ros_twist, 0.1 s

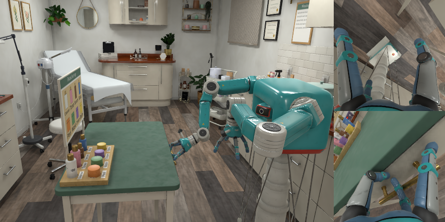R 593 -54 774, 87 14 -48, -47 -7 -88, 8, tips 0 -8 120, 90 0 114, 0 14 123, -96 0 109. L 316 213 924, 0 -1 -100, 100 7 0, 126, tips 0 73 123, 95 0 109, 0 -73 123, -97 0 108. Base. Camera 583 1290 1426, 2 -96 -29, -100 -3 2

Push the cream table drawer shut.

right_twist: {linear: {x: 0.000, y: 0.000, z: 0.000}, angular: {x: 0.00, y: 0.00, z: 0.00}}
right_gripper: {position: 0.024}
right_thumb: {thumb_x: 0.000, thumb_y: -0.012, thumb_z: 0.003}
right_index: {index_x: 0.000, index_y: 0.000, index_z: 0.000}
right_middle: {middle_x: 0.000, middle_y: 0.000, middle_z: 0.000}
right_ring: {ring_x: 0.000, ring_y: 0.000, ring_z: 0.000}
left_twist: {linear: {x: 0.000, y: 0.000, z: 0.000}, angular: {x: 0.00, y: 0.00, z: 0.00}}
left_gripper: {position: 0.126}
left_thumb: {thumb_x: 0.000, thumb_y: 0.000, thumb_z: 0.000}
left_index: {index_x: 0.000, index_y: 0.000, index_z: 0.000}
left_middle: {middle_x: 0.000, middle_y: 0.000, middle_z: 0.000}
left_ring: {ring_x: 0.000, ring_y: 0.000, ring_z: 0.000}
cmd_vel: {linear: {x: 0.000, y: 0.000}, angular: {z: 0.00}}
